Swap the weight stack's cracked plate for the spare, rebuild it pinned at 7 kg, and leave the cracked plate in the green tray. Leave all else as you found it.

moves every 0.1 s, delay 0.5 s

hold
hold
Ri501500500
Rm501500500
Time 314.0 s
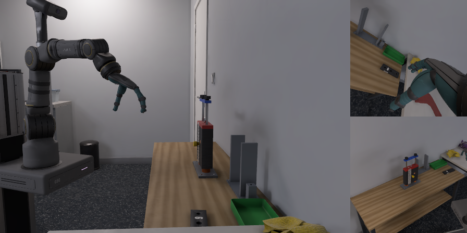C508 R464523460500600500594500466081t513490603i520589604m505590605e373480509

Ri502500500m502500500
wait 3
R500500499
hold
hold
R500501500e500495500
Re500490500
Re500484500
Re500481500
Re500479499
Re501478499
R500500499e501478499
Re501480498
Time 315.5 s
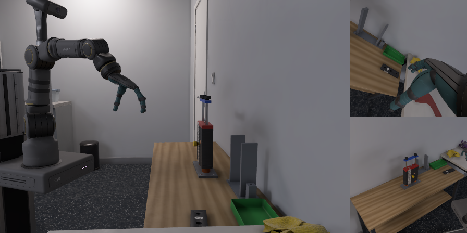C508 R464523460500600500594500466081t513490603i520589604m505590605e373477509

Re501484498
R500499499
Re501494499
hold
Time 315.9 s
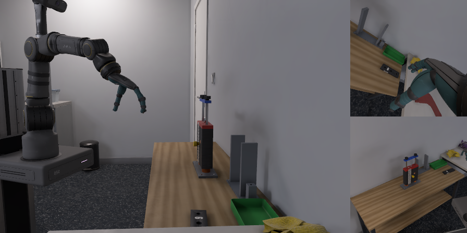C508 R464523460500600500594500466081t513490603i520589604m505590605e373470509

R501500500
hold
hold
hold
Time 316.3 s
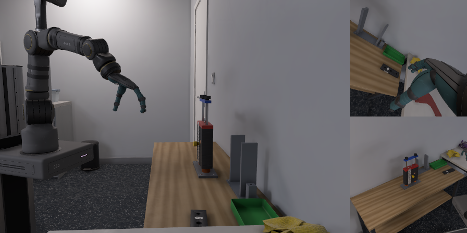C508 R464523460500600500594500466081t513490603i520589604m505590605e373465508

R506501504503502498500t500504501i500492501m500495500
R513504510506503495500t500510501i500487501m500489500
R523507519509506491500t500512501i500487500m500488500
R529510525512508488500t500513500i500489500m500488500
R533512529514509487500t500511500i500495500m500488500
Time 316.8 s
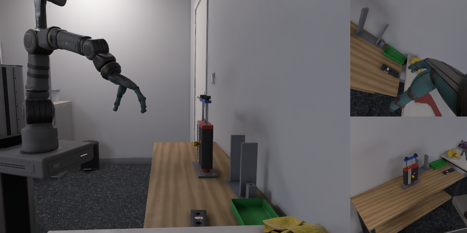C508 R464523460500600500594500466081t513490603i520589604m505590605e373465508

R535513531515510487500t500505500i500495500m500495500
R534513531516510487500t500505500i500496500m500495500
R531514531516511487500t500510499i500495500m500496499
R528515529516513488500t500501500i500499500m500498500
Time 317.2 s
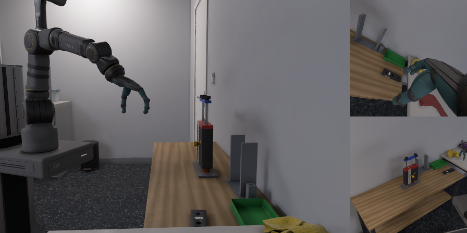C508 R471525466509599509591495460060t513502605i520573605m505577605e375465507

R525516530516513489500t500506500i500496500m500496500
R523517529516514490500t500498500i500501500m500500501
R520518528516514491500i500501500m500501500
R517519526515516492500
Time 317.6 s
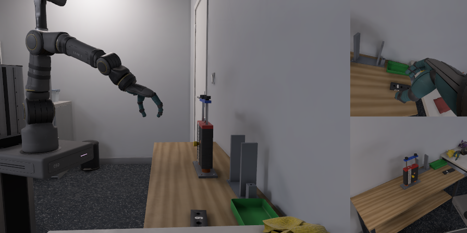C508 R485530479529592527583490446042t513513604i520567605m505568605e378466505

R513521525515516493500
R510522525514517494500
R507524523514518495500
R504524521513519495500
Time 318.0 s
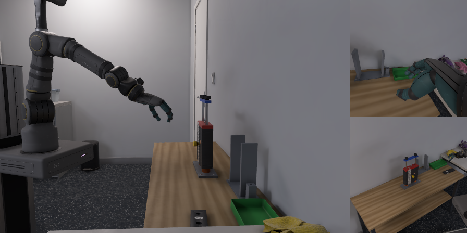C508 R492535488543583536573492432042t513513604i520567605m505567606e382467503

R500526520512519496500
R495527518510520496500
R491529516509521497500e514506511
R486530514507521497500
